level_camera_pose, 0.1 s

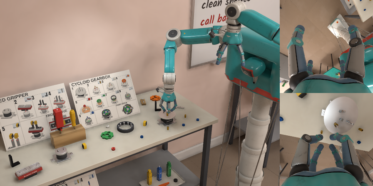R 160 1024 1780, 0 100 4, 100 0 2, 27, tips 0 -21 123, 21 0 123, 0 20 123, -20 0 123. L 390 544 1390, 0 100 0, -54 0 84, 126, tips 0 73 123, 73 0 123, 0 -73 123, -73 0 123. Base. Camera 1151, -1 45 89, 100 1 0
R540756695500600504600500502027t500500500i500500500m500500500r500500500 L598636597500600500446500584126t500500500i500500500m500500500r500500500 B500500500

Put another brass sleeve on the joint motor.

R540758692500600504598500518028t500501500
